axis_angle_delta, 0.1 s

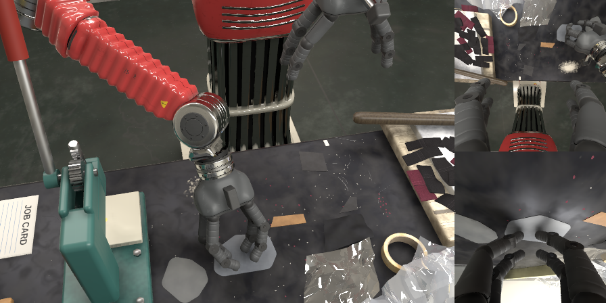R 704 -180 25, 53 14 -83, -26 97 0, 17, tips 18 -17 146, 18 16 146, -18 17 147, -18 -17 147. L 542 1 276, 0 0 -100, 0 -100 0, 126, tips 18 74 147, 18 -74 147, -18 -74 147, -18 74 147. Camera 1047 -257 682, -65 11 -75, 18 98 -1

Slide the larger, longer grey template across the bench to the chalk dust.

right position: -3.8 0.0 -0.6; rotation: -0.37 0.93 0.08 0.6; gripper: 2.2; thumb: 0.0 0.0 0.1; index: 0.0 0.4 0.2; middle: 0.0 0.0 0.0; ring: 0.0 0.0 0.0
left position: 0.1 0.0 0.0
